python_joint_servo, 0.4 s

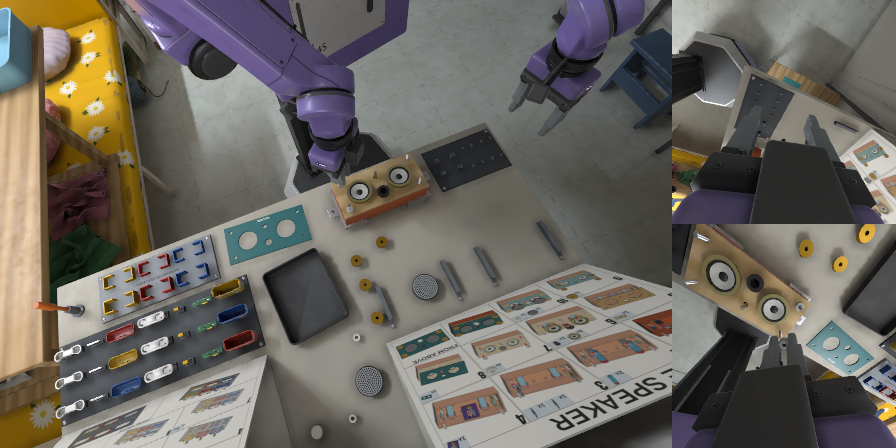R joints 169 16 23 136 -16 -50 23, 346 -162 128, 1 -1 -100, 54 -84 1, 13. L joints 128 48 56 111 84 93 -62, 465 198 142, 0 0 -100, 100 5 0, 63. Torso joints 636. Base. Camera 643 -291 685, -36 11 -93, 54 83 -11
right.servo_j([2.947, 0.283, 0.396, 2.372, -0.279, -0.880, 0.401])
right.gripper.move(0.013)
left.servo_j([2.238, 0.839, 0.971, 1.941, 1.467, 1.627, -1.083])
left.gripper.move(0.063)
torso.move(0.636)
base.move(0.000, 0.000, 0.000)

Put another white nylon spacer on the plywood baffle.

right.servo_j([2.889, 0.263, 0.397, 2.443, -0.396, -0.747, 0.453])
right.gripper.move(0.000)
left.servo_j([2.239, 0.838, 0.971, 1.942, 1.466, 1.627, -1.081])
